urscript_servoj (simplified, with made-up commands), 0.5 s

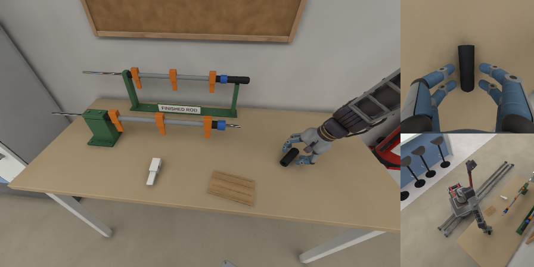R joints -4 39 108 35 30 -97, 850 110 39, 10 30 -95, 30 90 31, 45, tips 19 -31 146, 18 30 146, -18 30 146, -18 -30 146. Torso joints 386. Base. Head 30 44. Camera 292 231 561, 63 35 -69, 49 -87 0
servoj([-0.0670, 0.6755, 1.8906, 0.6064, 0.5296, -1.6984])
rq_move(164)
set_thumb([0.019, -0.031, 0.146])
set_index([0.018, 0.030, 0.146])
set_middle([-0.018, 0.030, 0.146])
set_ring([-0.018, -0.030, 0.146])
set_torso([0.386])
set_base([0.000, 0.000, 0.0000])
set_head([0.5155, 0.7669])

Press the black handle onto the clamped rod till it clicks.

servoj([-0.0765, 0.7079, 1.8852, 0.6356, 0.5046, -1.7224])
set_middle([-0.018, 0.031, 0.146])
set_base([0.000, 0.000, -0.0002])
